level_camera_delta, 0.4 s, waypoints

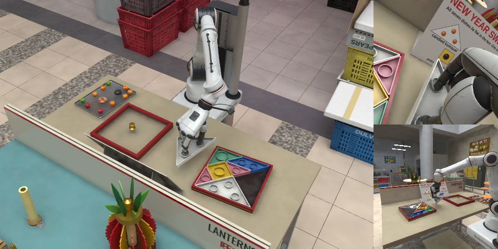R 54 1249 1277, -3 100 4, -71 1 -71, 38, tips 21 24 177, 21 104 178, 9 64 89, -15 61 79, -31 60 72. Base. Camera 1348, 2 66 75, 100 -2 0

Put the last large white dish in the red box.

R639502451501477498485t501515498i502484497m500500501r500500500l501500500 B500500500
